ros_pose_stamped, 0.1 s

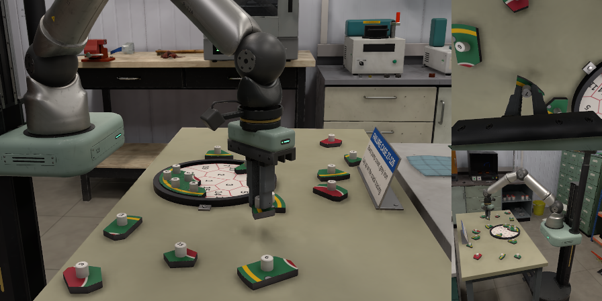R 549 -341 59, 0 0 -100, -71 71 0, 16. Base. Camera 599 -1070 354, -14 95 -28, 99 14 -2
pose: {position: {x: 0.5494, y: -0.3412, z: 0.0595}, orientation: {x: -0.382, y: 0.924, z: -0.001, w: 0.002}}
gripper: {position: 0.0159}
base: {forward: 0.0000, left: 0.0000, turn_left: 0.000}

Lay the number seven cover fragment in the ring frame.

pose: {position: {x: 0.5416, y: -0.3183, z: 0.0789}, orientation: {x: -0.311, y: 0.951, z: -0.001, w: 0.002}}
gripper: {position: 0.0000}
base: {forward: 0.0000, left: -0.0001, turn_left: 0.000}
